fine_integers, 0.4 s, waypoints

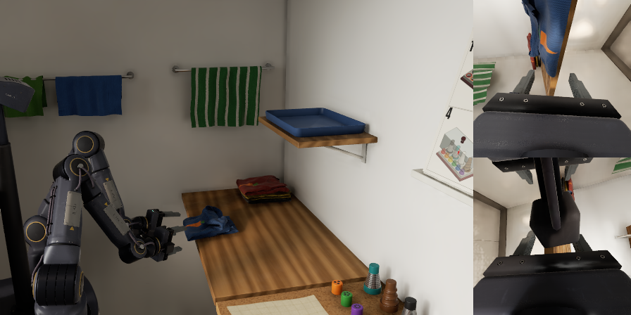R 492 -2 17, 88 42 -20, 25 -6 97, 70. L 517 124 20, 96 17 -24, -25 7 -97, 70. Base. Camera -11 -1374 729, 45 85 -27, 88 -48 -1
49201,-172,1749,12475,16512,14924,7030,51697,12429,2023,-13905,13029,-8950,7016,0,0,0

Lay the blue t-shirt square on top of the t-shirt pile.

54221,2018,772,12477,16480,14975,7030,57018,13318,818,-13903,13037,-8945,7016,8,2,2
